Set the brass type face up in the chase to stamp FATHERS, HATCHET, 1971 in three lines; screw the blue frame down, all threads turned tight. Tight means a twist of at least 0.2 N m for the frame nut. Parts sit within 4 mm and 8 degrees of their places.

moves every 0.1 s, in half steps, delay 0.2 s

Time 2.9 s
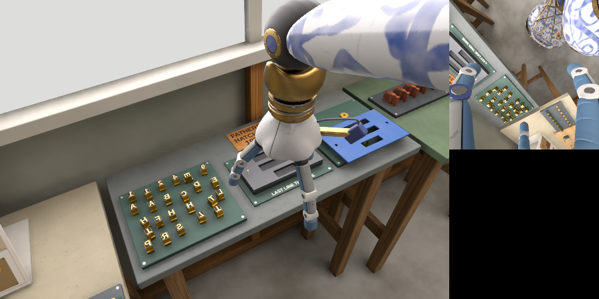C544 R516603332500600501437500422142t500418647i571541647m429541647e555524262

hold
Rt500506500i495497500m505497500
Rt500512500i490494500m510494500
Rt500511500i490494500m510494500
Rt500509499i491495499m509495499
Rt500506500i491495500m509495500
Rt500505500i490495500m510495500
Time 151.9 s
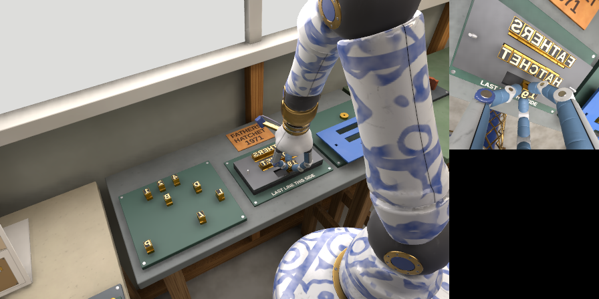C544 R530657392500599515589493544015t500487645i515507646m486507646e532531332

R499508504489500496500
hold
hold
Rt500504498i491497496m509497496
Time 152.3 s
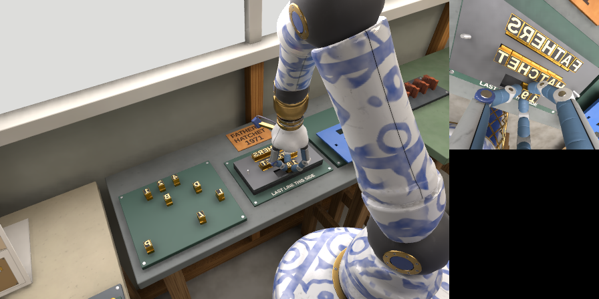C544 R530658393506600505589493544014t500487645i515507646m486507646e526535336

Rt500501500i497499499m503499499
Rt500499500i501500500m499500500
Rt500499500i501501500m499501500
Rt500498500i501501500m499501500
R502502502t500498500i502502500m498502500
Rt500497500i503502500m498502500
hold
R500500500i504503501
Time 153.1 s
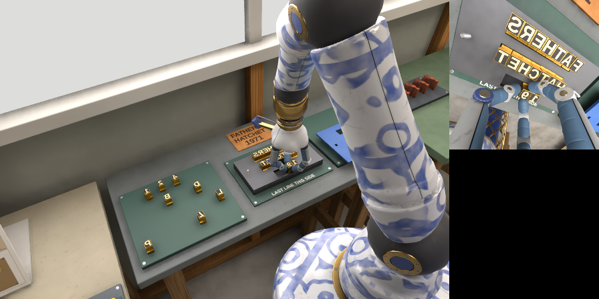C544 R530659393506600504589493545019t500485646i516507646m483508646e526535337

Ri505503502m500499500
R500498500i505503502m500499500
R500484502i505503502
R496470499500496500500i505503501
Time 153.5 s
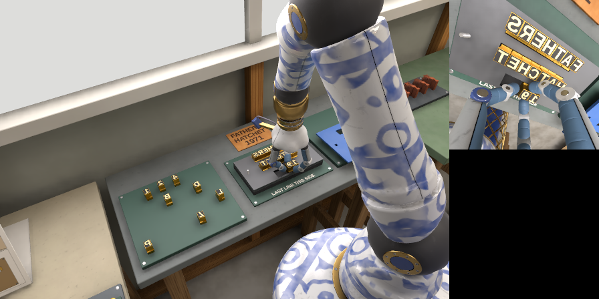C544 R530659393506600505589493545022t500483646i517508645m482510646e526535337

R482472488500472500500t500499500i501501500
R466484477500446500500t500498500i498500499m500501500
R451494469500420498500t500497501i497499500
R440496463500404498500
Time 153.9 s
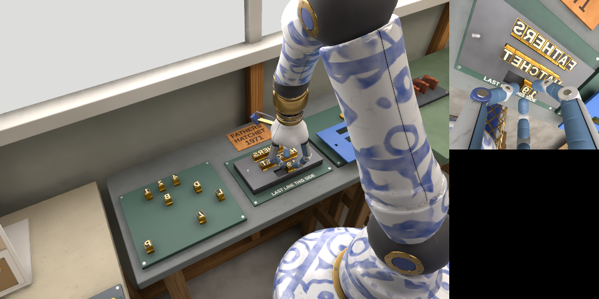C544 R529654392505600505585493552025t500482646i521511647m482509646e529533333

R435496460500396500500m500501500
R435498458498396500500i499500500
R435500460498396500500t500499500
R435500460500396500500
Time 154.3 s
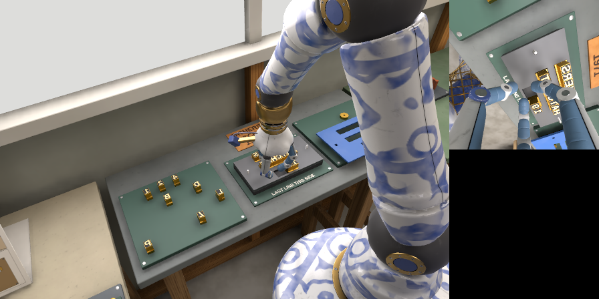C544 R517653385502600509536491593025t500480646i519510647m482510646e533530328

R435500460500396500500
R437500460498398500500
R435500460498396500500
R437500460498396500500
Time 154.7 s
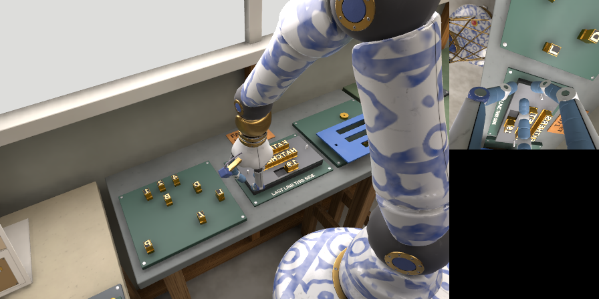C544 R503653376497600508461491592026t500479646i518510647m482510646e534529327

R435498460498396500500
R434500462498396498500
R434504462498396498500
R438506463498400500500
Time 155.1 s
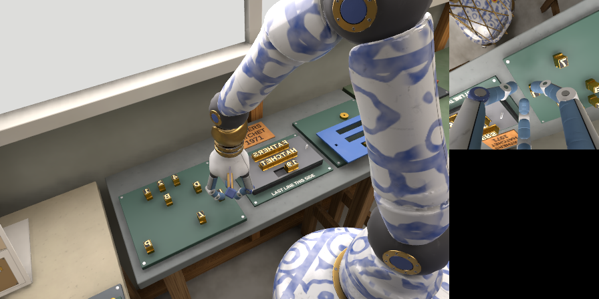C544 R489653368494600504408493540026t500479646i518510647m482510646e532530328

R449506469498420500500e476512509
R466506479498444500500e478510506
R480504488498470500500
hold
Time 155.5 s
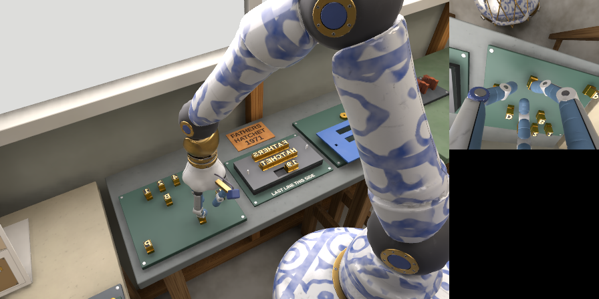C544 R476654360495600499404495472026t500479646i518510647m482510646e527532331

hold
hold
R500510498
R498520498502504502500
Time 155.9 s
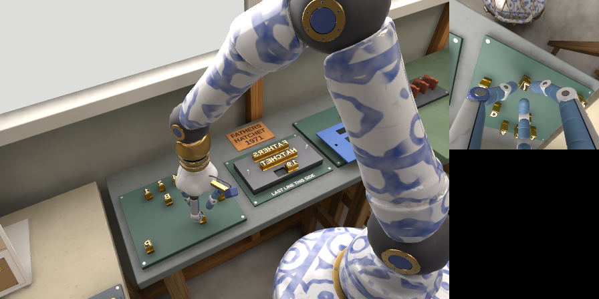C544 R474655358495600498409495459026t500479646i518510647m482510646e525533331

R498526498
R500524498
R500514500500500500500
hold
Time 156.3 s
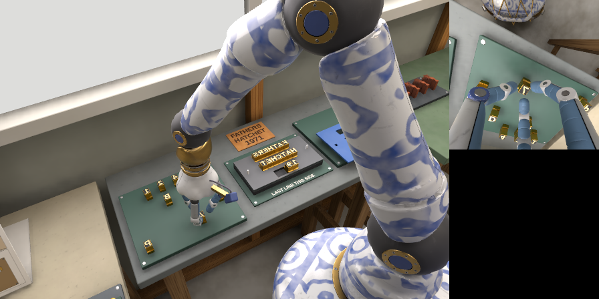C544 R474658358495600498408494461026t500479646i518510647m482510646e524534332

hold
hold
Rt500505500i495497500m504498500
hold
Rt500505500i495497500m504498500
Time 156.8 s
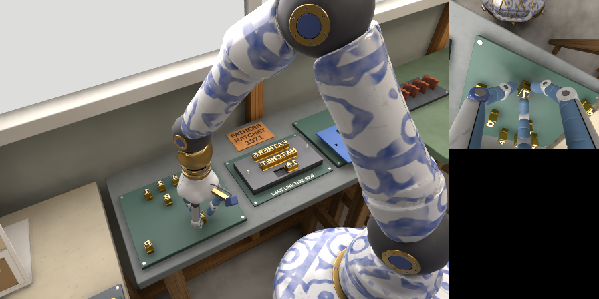C544 R474660358495600498408494461026t500479646i518510647m482510646e522535333

Rt500505500i499500499m499500500
Rt500505500m500501500
Rt500501500i496499499m503499499
Rt500502498i492495497m508496497
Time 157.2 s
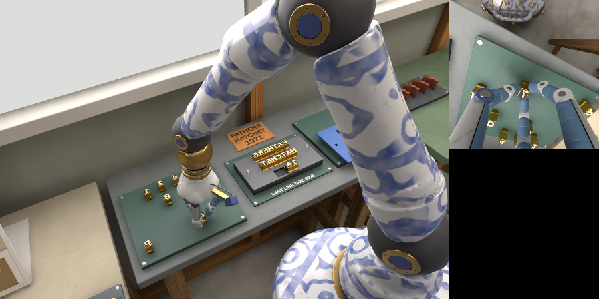C544 R474660358494600498408494461018t500485647i515508647m484509647e523535333

Rt500505496i488493494m512493494
Rt500507496i487493493m513493493
Ri487495494m513494494
R500486500
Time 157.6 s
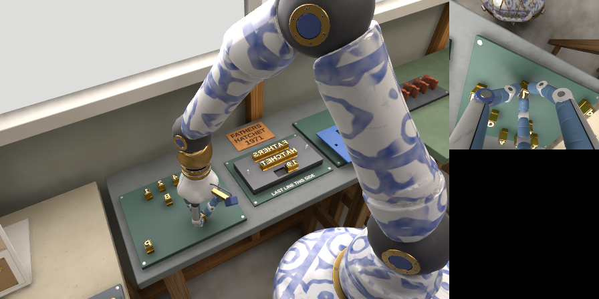C544 R474660358495600498408494461015t500486646i514507646m485508646e522535333

R500462500
R509452504500514500500
R525462516502540500500
R542476525502568500500
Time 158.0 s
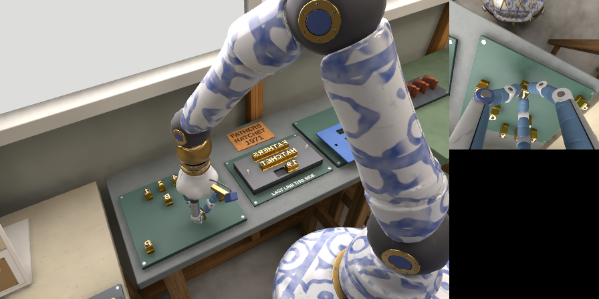C544 R474657358495600498408494461015t500487646i514506647m485508646e525534331

R555484532502590502500
R560488535504600503500
R562494537504602503500
R560498537503602505500
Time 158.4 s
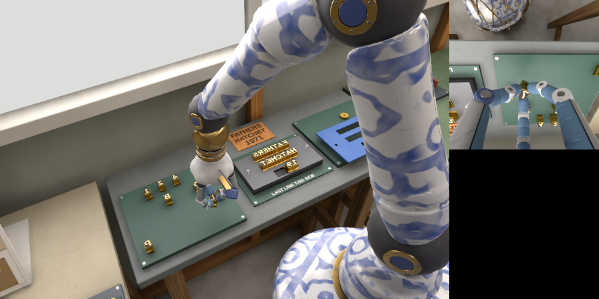C544 R483650364493600503401493514015t500487646i514506647m485508646e531530327

R560498537503604507500
R562500535503604507500
R562500535501604506500
R560500537501604506500i487497494m513496494
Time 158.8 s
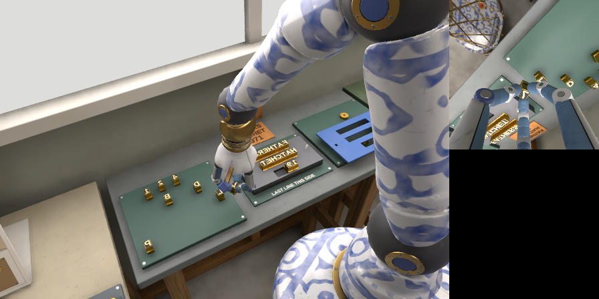C544 R496650372493599510438488578015t500487646i514506647m485508646e536528324

R560500537502602509500
R562500537502604509500
R562500537500602510500
R562502537500602510500
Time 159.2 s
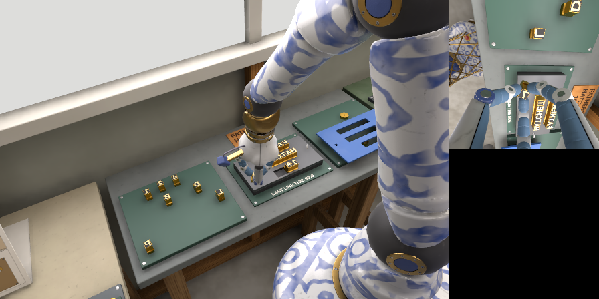C544 R509650380496599514509486599015t500487646i514507647m485508646e538527324

R560502537500604510500
R553504531500590510500
R540504525500568508500
R525502516501542504500
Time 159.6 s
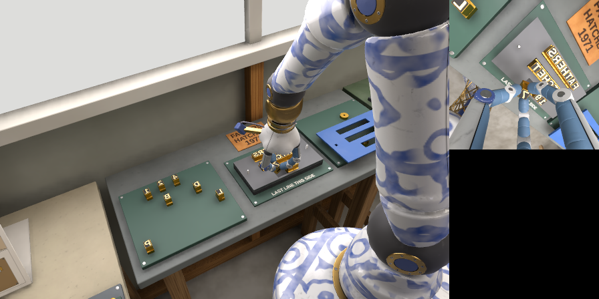C544 R522650387499599515575491565015t500487646i514507647m485508646e538528326

R511500506502518502500
hold
hold
R498500500500498498500
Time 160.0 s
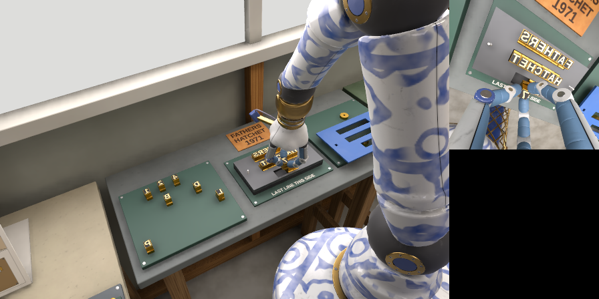C544 R527651390499599516590494543015t500487646i514507647m485508646e537528327

hold
hold
R500510502502502498500
R500522502503502496500
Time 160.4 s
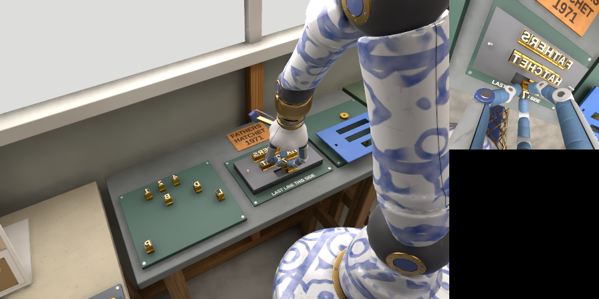C544 R527651390499599516589493544015t500487646i514507647m485508646e537528327

R500526502503500496500
R502520500
R502512498
R503506496498500500500
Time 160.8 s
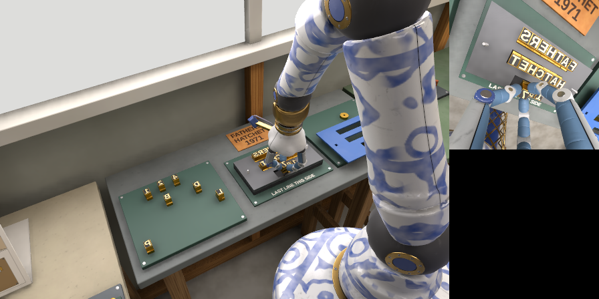C544 R527655391501598517590491543015t500487646i514507647m485508646e534530329

R500504500493500496500
R499506504487500493500t500505498m515495493
R499510506483500492500
R500512508483500492500m514496493
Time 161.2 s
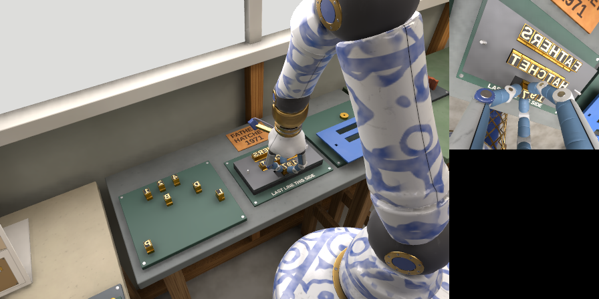C544 R527656391502599515589491544015t500487645i514507647m485508646e532531331

R501508506
R500504502496500497500
hold
hold
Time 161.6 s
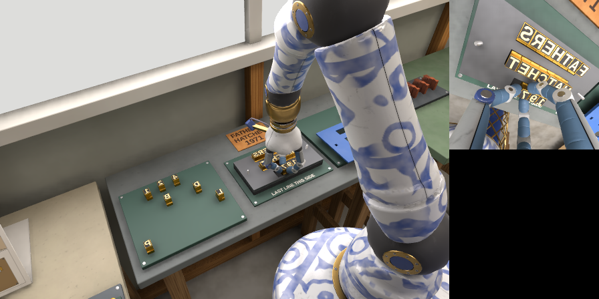C544 R527658391507600505589491545014t500487646i514507646m485508646e527534335

Rt500504498i490498496m510497495
Rt500501500i497499499m504499499
Rt500499500i501500500m499500500
Rt500498500i501501500m499501500
Rt500498500i501501500m499501500
Rt500497500i502502500m499502500
Rt500497500i504503500m498502500
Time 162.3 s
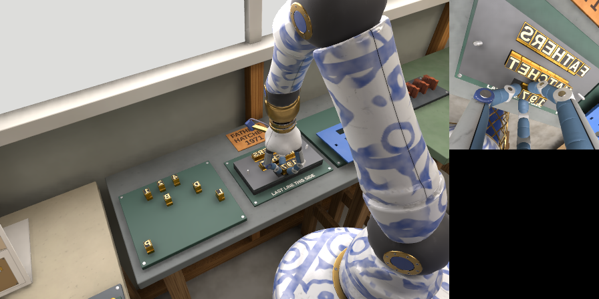C544 R527659391508600505589491545017t500486646i515507646m483508646e526534336

hold
Ri504503501
Ri505503502m501500500
R500496500
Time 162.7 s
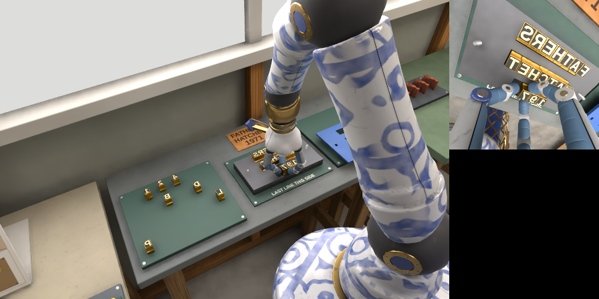C544 R527659391508600505589491545022t500482646i516508645m482510646e526534336

R500482500i505503502
R496470501
R472472496t500499500i501500500
R445484491t500498500i498500499
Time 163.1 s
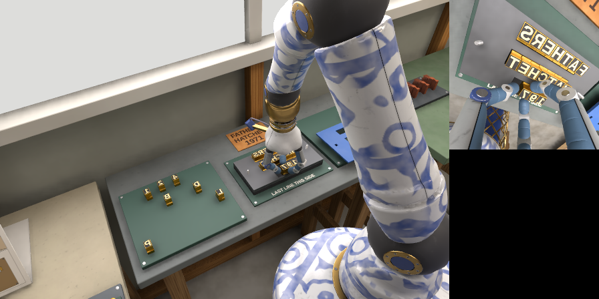C544 R527657391508600505589491545024t500482646i519510647m482510646e527534335

R419494487498498502500m499500500
R403496486498496502500t500498501i498500500
R397498485
R395500482500496502500
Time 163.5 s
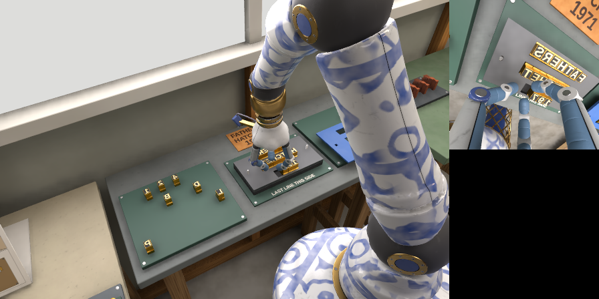C544 R516653390507600505589491545025t500480646i519511646m482510646e525533331

R395500482
R397500483500498502500
R397500485500496502500
R397500485e453530488
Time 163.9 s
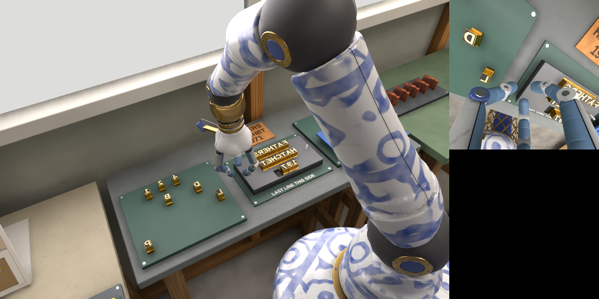C544 R494653386507600504588492547026t500479647i518511647m482510646e516537328

R395500484499496504500e453534488
R397500485
R397500485500498502500
R397500485500496502500
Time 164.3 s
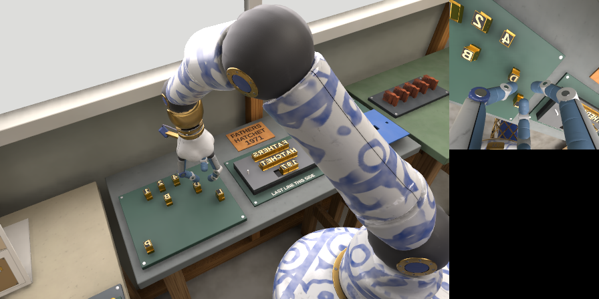C544 R475653383507600504587492549026t500479647i518511647m482510646e506544325

R395504482
R401506484497498504500
R421508488
R446508493500498502500
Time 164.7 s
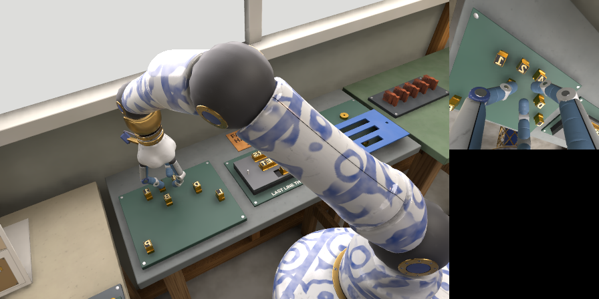C544 R450653379506600504585493551026t500479647i518511647m482510646e496553325

R472504496
hold
hold
hold
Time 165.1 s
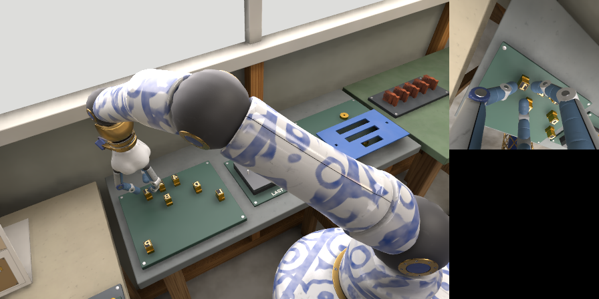C544 R437654377505600503585494553026t500479647i518511647m482510646e490561326

hold
hold
R502510500500498500500
R502520500500496500500
R502526500
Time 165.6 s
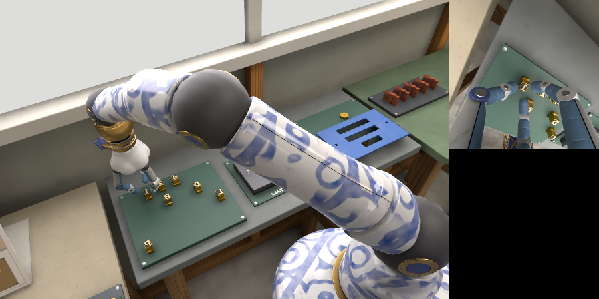C544 R437654377505600503585495552026t500479647i518511647m482510646e491560326

R500524498
R500514498
R500504500
hold
